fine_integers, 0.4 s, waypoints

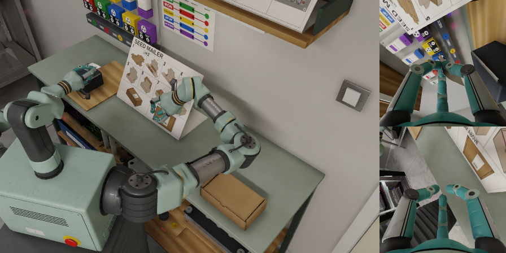R 530 -98 163, 12 63 -77, -15 -75 -64, 16, tips 0 -16 147, 14 8 147, -13 8 146. L 736 268 162, 94 -35 -5, -6 -2 -100, 0, tips 0 6 146, 6 -5 145, -4 -4 145. Base. Camera -386 -446 1106, 67 16 -72, 23 -97 0
52976,-9799,16280,-24386,2335,-817,1580,0,-1623,14667,1363,809,14669,-1339,803,14608,73560,26777,16193,-10805,14953,-14656,0,0,596,14591,580,-505,14465,-429,-415,14486,0,0,0

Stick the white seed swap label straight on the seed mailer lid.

52950,-9812,16312,-24388,2332,-830,1578,0,-1625,14612,1349,810,14672,-1364,828,14622,67777,19333,17479,-10468,16849,-17643,2396,0,-1604,13091,-1819,1095,12365,1971,1185,12286,7,16,3
